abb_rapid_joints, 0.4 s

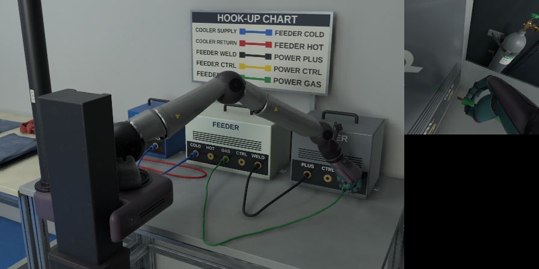R joints 28 72 -21 50 13 30 61, 662 -448 881, 37 19 -91, 0 -98 -21, 13, tips 15 33 125, 24 60 125, 7 61 125, -10 43 56, -22 42 51. Torso joints 735. Base. Camera -824 -765 1547, 82 49 -31, 51 -86 -2
MoveAbsJ [27.6,72.3,-21.2,49.6,13.1,30.2,60.5], vmax, fine, tool0;
g_MoveTo 13.0;
Set_thumb [15.3,32.6,124.5];
Set_index [23.6,60.3,125.0];
Set_middle [6.8,60.8,125.3];
Set_ring [-9.9,43.5,55.5];
Set_little [-21.8,41.9,50.6];
Set_torso [734.9];
Set_base [0.0,0.0,0.0];

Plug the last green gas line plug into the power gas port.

MoveAbsJ [26.6,76.0,-23.3,41.6,12.6,35.8,64.2], vmax, fine, tool0;
g_MoveTo 0.0;
Set_thumb [16.2,50.9,118.5];
Set_index [22.1,52.4,121.9];
Set_middle [6.2,51.9,121.4];
Set_ring [-10.1,43.1,55.5];
Set_little [-21.2,41.0,51.3];
Set_base [0.0,0.2,0.0];
